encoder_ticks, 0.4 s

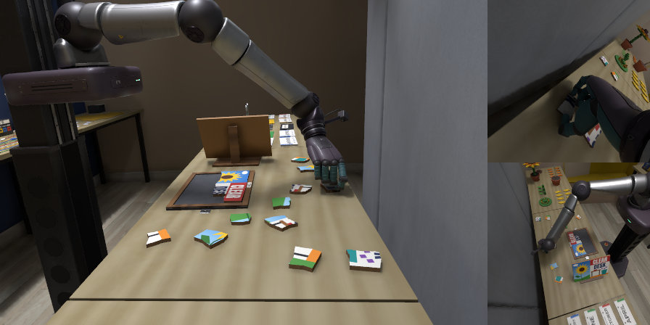R joints 13 94 43 53 78 -65 -58, 693 -41 2, 0 0 -100, 36 -93 0, 28, tips 16 17 107, 16 77 108, 6 43 74, -10 40 65, -22 39 59. Torso joints 797. Base. Camera 580 -870 319, -13 95 -27, 99 11 -7
2200,3116,2538,2651,2939,1306,1389,28,16,17,107,16,77,108,6,43,74,-10,40,65,-22,39,59,797,0,0,2048

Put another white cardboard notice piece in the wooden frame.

2231,3072,2530,2738,2914,1330,1387,13,16,23,105,17,69,105,6,43,68,-10,40,60,-21,39,55,797,0,0,2048
